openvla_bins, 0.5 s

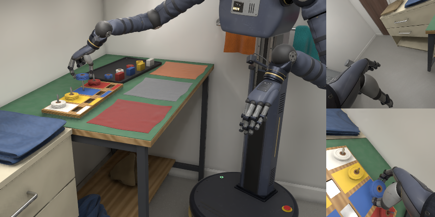R -355 -148 1673, 0 92 38, -100 1 -1, 50, tips 16 13 124, 24 77 126, 6 78 125, -10 43 55, -22 42 51. L 279 45 1166, 0 93 38, 71 -27 65, 96, tips 15 12 123, 21 -106 124, 4 -106 125, -13 -107 122, -28 -104 102. Base. Camera 596, 0 -93 -38

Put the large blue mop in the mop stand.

127 138 133 128 128 128 94 128 128 128 128 128 128 128 128 128 128 128 128 128 128 128 128 128 128 128 128 128 255 128 128 128 128 128 128 128 128 128 128 128 128 128 128 128 128 128 128
